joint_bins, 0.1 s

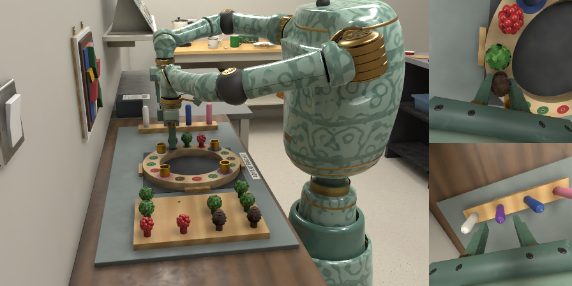R joints 105 61 -106 94 -116 95 99, 503 -374 136, 0 0 -100, -100 8 0, 48. L joints 80 -17 -84 47 102 -104 -88, 499 -125 59, 0 0 -100, 8 100 0, 30. Torso joints 308. Base. Camera 564 1165 557, -14 -92 -36, -99 15 0

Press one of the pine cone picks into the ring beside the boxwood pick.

128 128 128 128 128 128 128 112 128 128 128 128 128 127 128 0 128 128 128 128
